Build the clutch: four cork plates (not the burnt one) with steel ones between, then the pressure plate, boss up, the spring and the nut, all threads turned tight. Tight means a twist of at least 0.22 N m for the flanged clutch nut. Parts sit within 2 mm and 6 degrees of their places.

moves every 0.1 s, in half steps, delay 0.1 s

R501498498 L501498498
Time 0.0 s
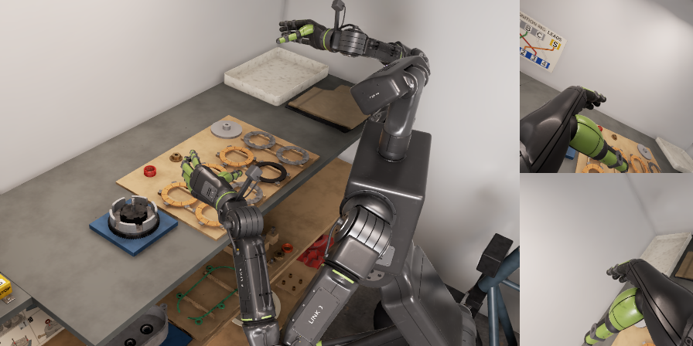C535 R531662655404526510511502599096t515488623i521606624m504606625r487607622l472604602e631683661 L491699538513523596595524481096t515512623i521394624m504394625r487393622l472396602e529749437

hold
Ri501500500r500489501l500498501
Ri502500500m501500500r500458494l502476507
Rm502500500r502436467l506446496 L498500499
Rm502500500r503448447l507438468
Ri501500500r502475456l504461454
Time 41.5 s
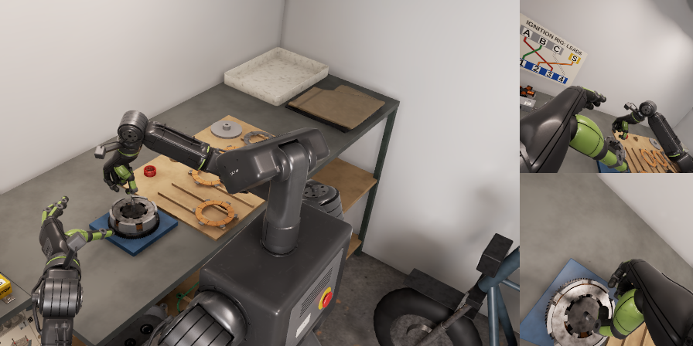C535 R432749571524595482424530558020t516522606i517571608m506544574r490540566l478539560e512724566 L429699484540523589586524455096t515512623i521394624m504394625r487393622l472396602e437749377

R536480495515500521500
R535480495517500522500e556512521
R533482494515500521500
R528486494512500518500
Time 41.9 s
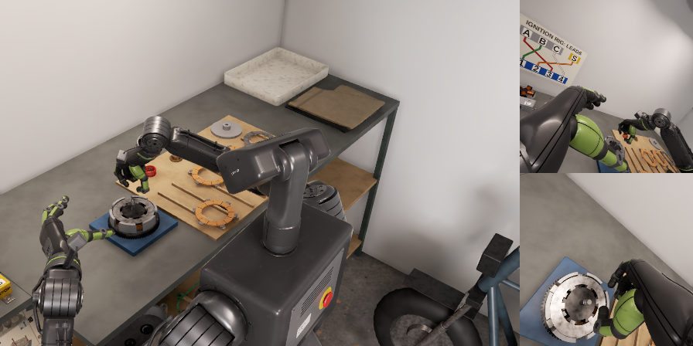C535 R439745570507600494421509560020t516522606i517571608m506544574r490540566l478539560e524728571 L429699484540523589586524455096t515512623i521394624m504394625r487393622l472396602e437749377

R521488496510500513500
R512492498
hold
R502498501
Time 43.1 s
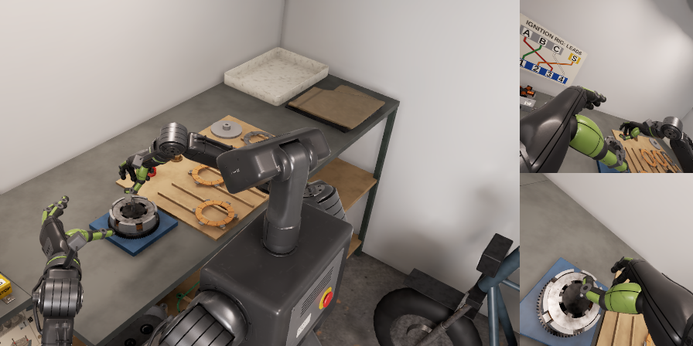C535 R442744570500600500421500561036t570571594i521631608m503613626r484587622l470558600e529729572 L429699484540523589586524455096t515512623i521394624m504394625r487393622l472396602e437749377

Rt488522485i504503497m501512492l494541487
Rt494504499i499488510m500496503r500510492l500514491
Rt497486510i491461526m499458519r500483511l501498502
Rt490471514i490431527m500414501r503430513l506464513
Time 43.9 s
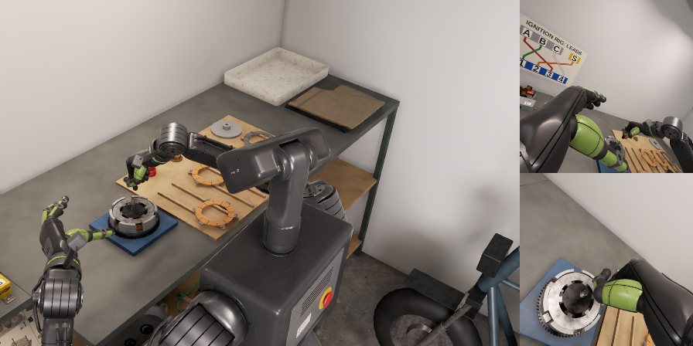C535 R442744570500600500421500561000t532556586i517556627m506545582r490541581l472541580e529729572 L429699484540523589586524455096t515512623i521394624m504394625r487393622l472396602e437749377

Rt494495496i500496499r500500492l504500490
R502500501t498498498i500496499r500500497l502500497
R502514501t498498499
R503530499t499499499i500498499
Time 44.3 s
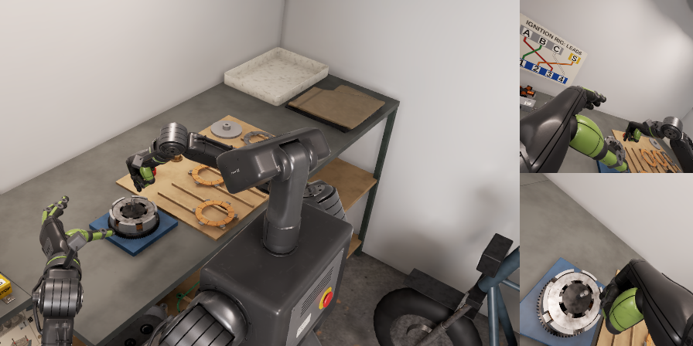C535 R442744570500600500421500561000t523545581i517550625m506544575r490540567l478539561e529730571 L429699484540523589586524455096t515512623i521394624m504394625r487393622l472396602e437749377

R500540500t498499499
R500542500t499500499
R502534501i500499500
R503524499i500500501
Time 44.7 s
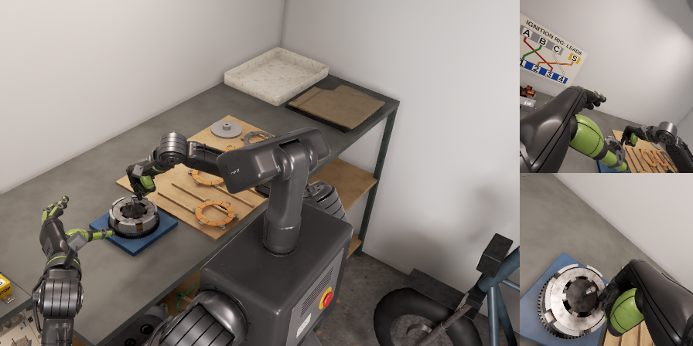C535 R442753570500600500421500561000t521544580i517548624m506544575r490540566l478539560e531733570 L429699484540523589586524455096t515512623i521394624m504394625r487393622l472396602e437749377

R501510498
hold
hold
R503498499
hold
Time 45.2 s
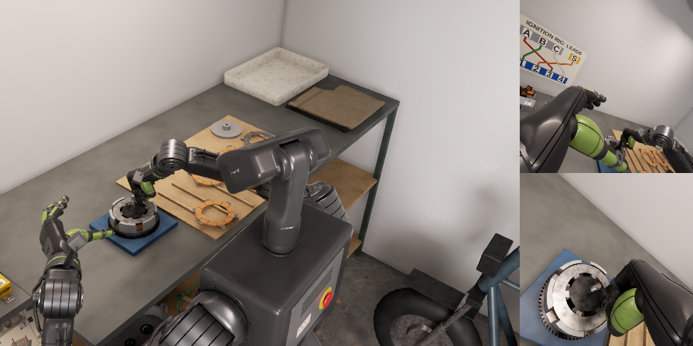C535 R442755570500600500421500561000t521544580i517547624m506544575r490540566l478539560e532734570 L429699484540523589586524455096t515512623i521394624m504394625r487393622l472396602e437749377

R502498501
R498498504
R496498505
R494498504
R492498503
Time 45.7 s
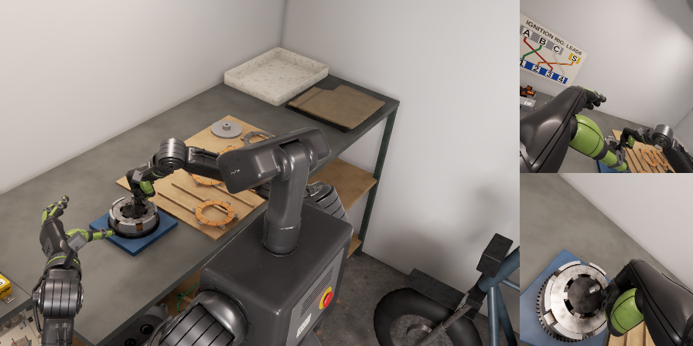C535 R441755571500600500421500561000t521544580i517547624m506544575r490540566l478539560e531734570 L429699484540523589586524455096t515512623i521394624m504394625r487393622l472396602e437749377

R492498503
R493498501
R494498500
R494498500
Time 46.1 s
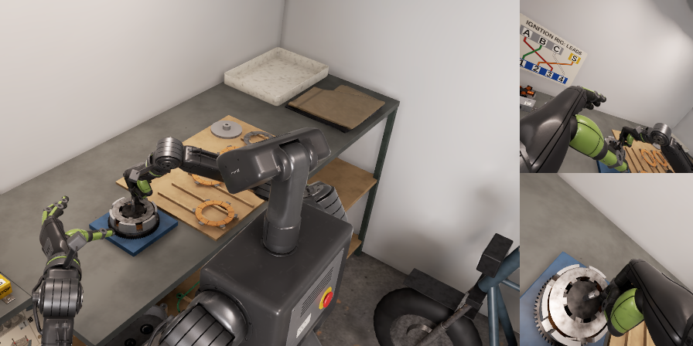C535 R439755572500600500421500561000t521544580i518546624m506544575r490540566l478539560e529734570 L429699484540523589586524455096t515512623i521394624m504394625r487393622l472396602e437749377

R496498500i499502501
R496498500i499503501
R496498500
Ri499504501
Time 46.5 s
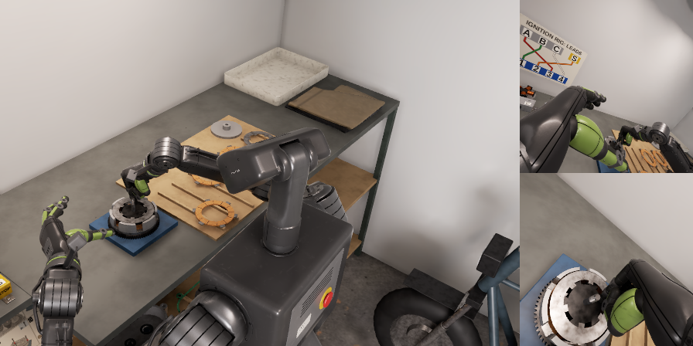C535 R437755572500600500421500561000t521544580i518546624m506544575r490540566l478539560e528734569 L429699484540523589586524455096t515512623i521394624m504394625r487393622l472396602e437749377

R497498501
R497498501i499505501
Ri499505502
hold
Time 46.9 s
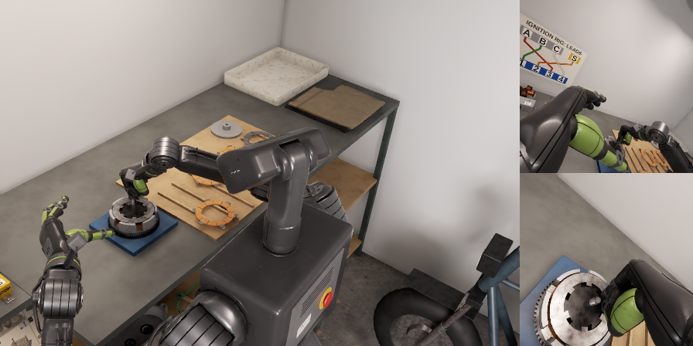C535 R437755572500600500421500561000t521544580i518546624m506544575r490540566l478539560e527734569 L429699484540523589586524455096t515512623i521394624m504394625r487393622l472396602e437749377

hold
Ri499505502
R500500500i499504501
hold
R497500501i499506502
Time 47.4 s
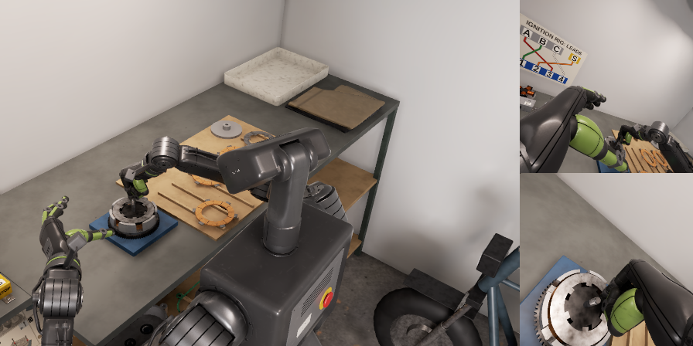C535 R436755572500600500421500561000t521544580i517546624m506544575r490540566l478539560e527734569 L429699484540523589586524455096t515512623i521394624m504394625r487393622l472396602e437749377

R497500501
R497500501
R498500499i499507502
R498500499i498508502
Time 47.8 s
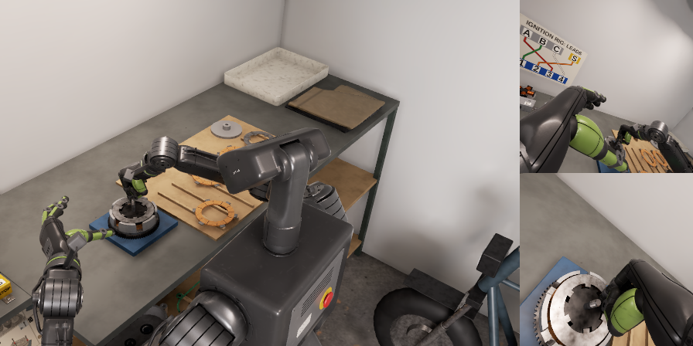C535 R436755572500600500421500561000t521544580i518546624m506544575r490540566l478539560e526734569 L429699484540523589586524455096t515512623i521394624m504394625r487393622l472396602e437749377

hold
hold
R498498499
R499498497
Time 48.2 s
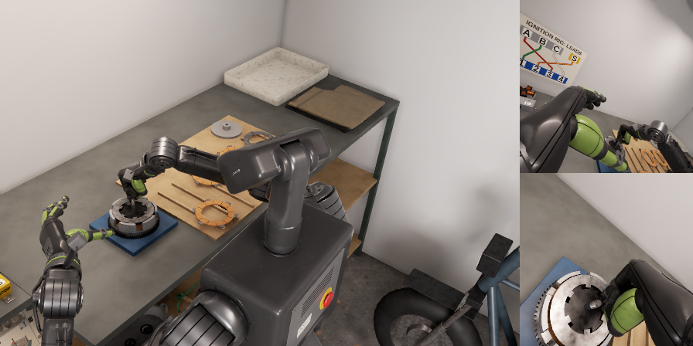C535 R435755572500600500421500561000t521544580i518545624m506544575r490540566l478539560e526734569 L429699484540523589586524455096t515512623i521394624m504394625r487393622l472396602e437749377

R499498497i498509503
R502496496i498510503
R501496498i498510503
R500498500
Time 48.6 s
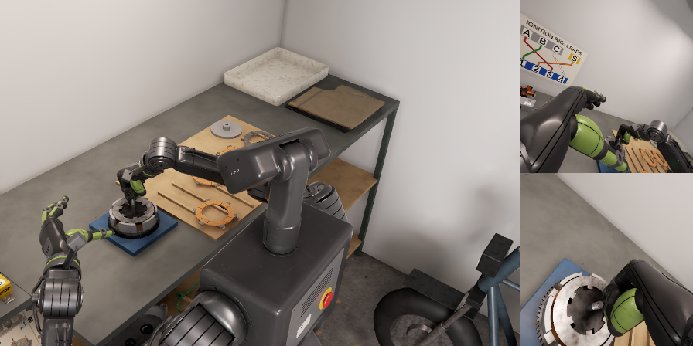C535 R435755571500600500421500561000t521544580i517549625m506544575r490540566l478539560e526734568 L429699484540523589586524455096t515512623i521394624m504394625r487393622l472396602e437749377

hold
hold
R497490501499498497500i499507502
R496482500498498495500
R496486500494500493500i500501500
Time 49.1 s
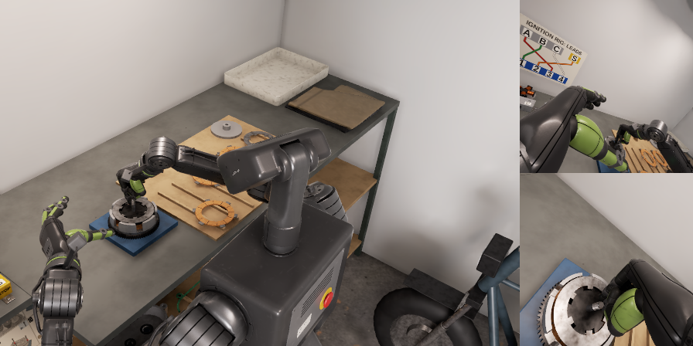C535 R434754571501600499420502560000t521544580i516554626m506544575r490540566l478539560e524732568 L429700484540523589586524455096t515512623i521394624m504394625r487393622l472396602e437749377

R494494498493500491500i501494498
R494496498492500488500
R494496498492500488500i501496499
R493498497491500490500
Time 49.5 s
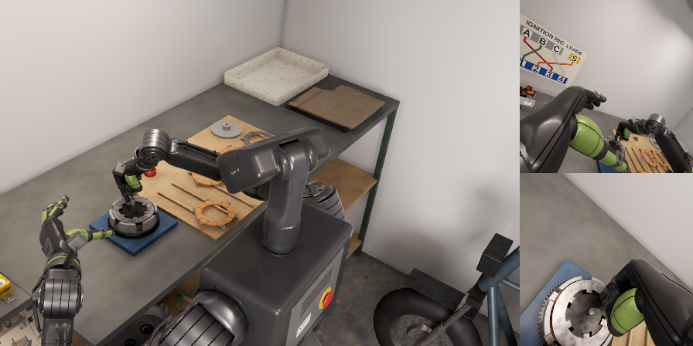C535 R433753570509599494421511560000t521544580i517550625m506544575r490540566l478539560e519730567 L429699484540523589586524455096t515512623i521394624m504394625r487393622l472396602e437749377

R494498500492500488500
R494498500492500488500i500499500
R494498498491500490500
R494502498493500491500
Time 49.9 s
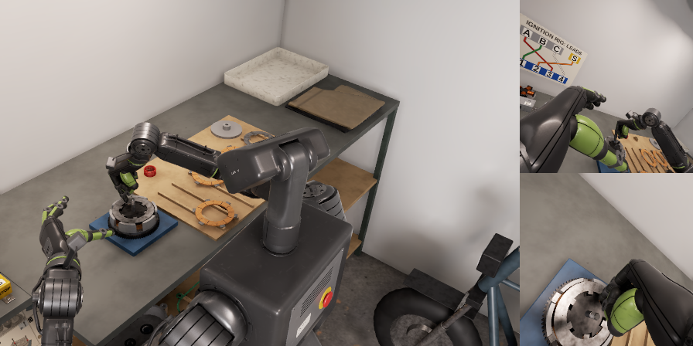C535 R432753570518598487422522559000t521544580i517549625m506544575r490540566l478539560e513727566 L429699484540523589586524455096t515512623i521394624m504394625r487393622l472396602e437749377

R496506498494500493500
R501510498
R502512501
hold
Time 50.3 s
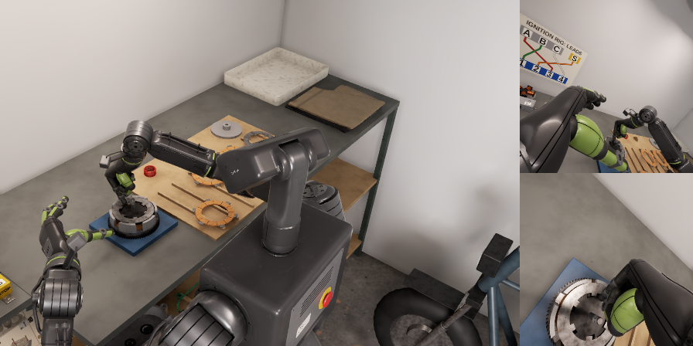C535 R431754569522596484423527558000t521544580i517548625m506544575r490540566l478539560e511727565 L429699484540523589586524455096t515512623i521394624m504394625r487393622l472396602e437749377

hold
hold
R503502499
R502504496501502498500
hold
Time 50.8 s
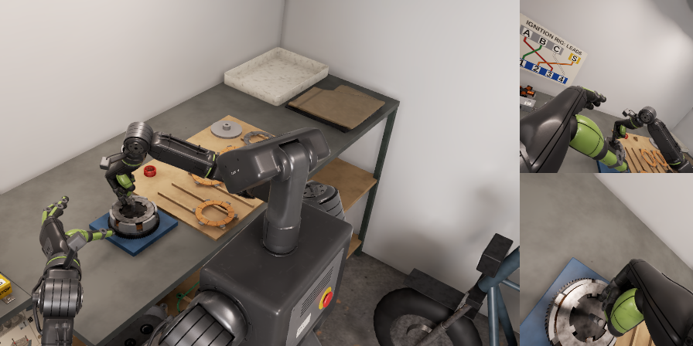C535 R431755570522596484423527558000t521544580i518547624m506544575r490540566l478539560e511727564 L429699484540523589586524455096t515512623i521394624m504394625r487393622l472396602e437749377

R500504494498500499500i499502501
hold
R501502492i499503501
hold
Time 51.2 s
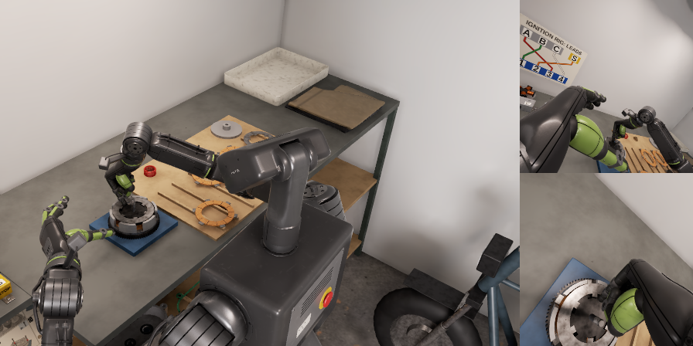C535 R431755569522596483424528558000t521544580i517547624m506544575r490540566l478539560e511727564 L429699484540523588586524455096t515512623i521394624m504394625r487393622l472396602e437749377

R499504491
R500504489i499503501
R498504488
hold
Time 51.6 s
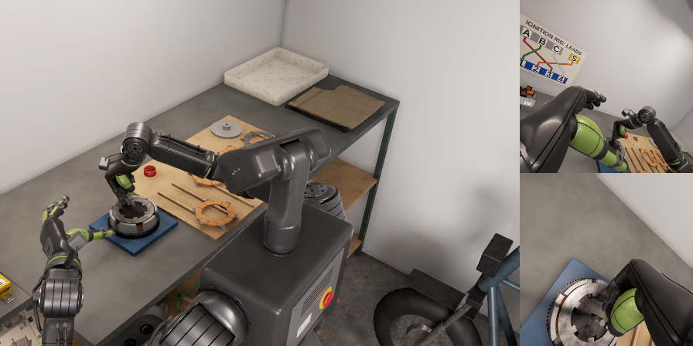C535 R431755569522596484424528559000t521544580i517547624m506544575r490540566l478539560e511727564 L429699484540523588586524455096t515512623i521394624m504394625r487393622l472396602e437749377

hold
R499504491
hold
R500502496i499503501
hold
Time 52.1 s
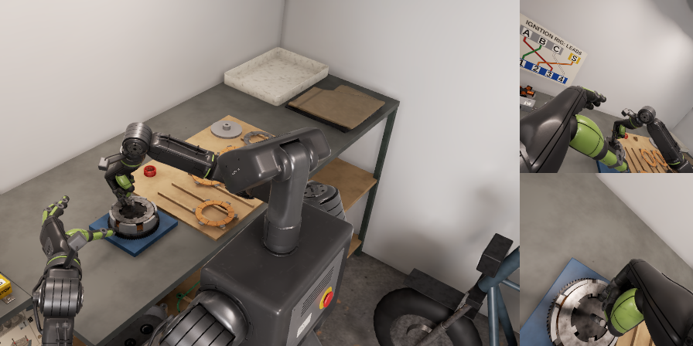C535 R431755569522596483424528558000t521544580i517547624m506544575r490540566l478539560e511727564 L429699484540523589586524455096t515512623i521394624m504394625r487393622l472396602e437749377

R500500496i499504501
hold
hold
R502500496
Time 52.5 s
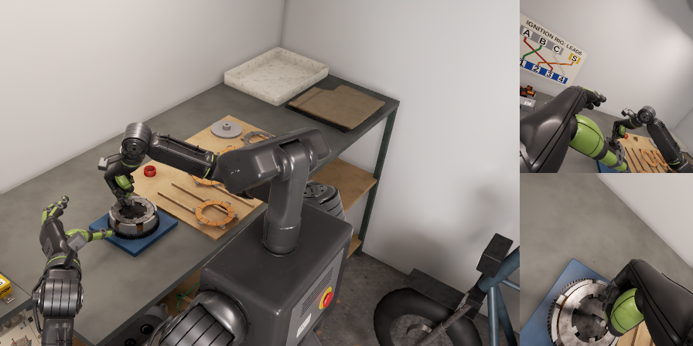C535 R430755568522596483424528558000t521544580i517547624m506544575r490540566l478539560e510727564 L429699484540523589586524455096t515512623i521394624m504394625r487393622l472396602e437749377

R502498494i499505502
hold
hold
Ri499503501
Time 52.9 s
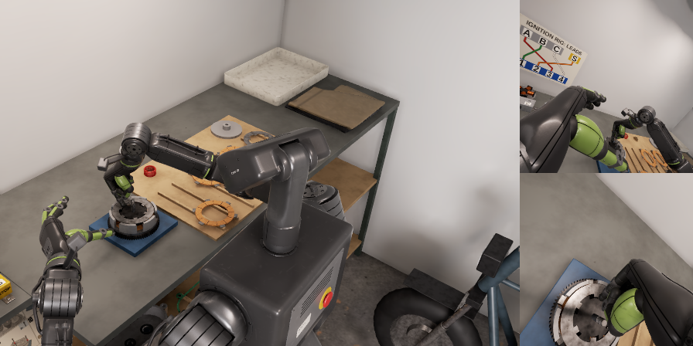C535 R430755568522596483424528558000t521544580i517549625m506544575r490540566l478539560e510727564 L429699484540523589586524455096t515512623i521394624m504394625r487393622l472396602e437749377

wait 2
R502500496
hold
R500500496
R500502494i499502501
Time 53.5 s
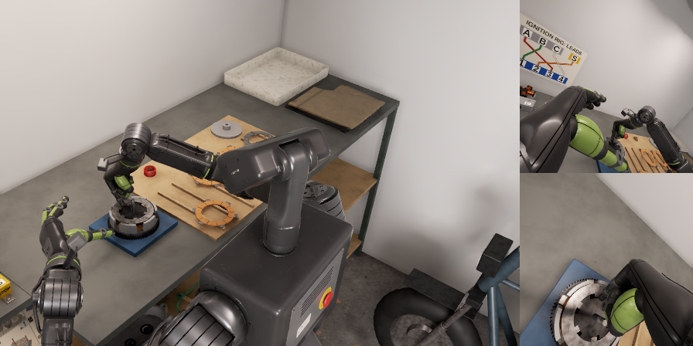C535 R430755567522596483424528558000t521544580i517549625m506544575r490540566l478539560e510727564 L429699484540523589586524455096t515512623i521394624m504394625r487393622l472396602e437749377

R500502494
R502500494
R502500496
Ri499503501
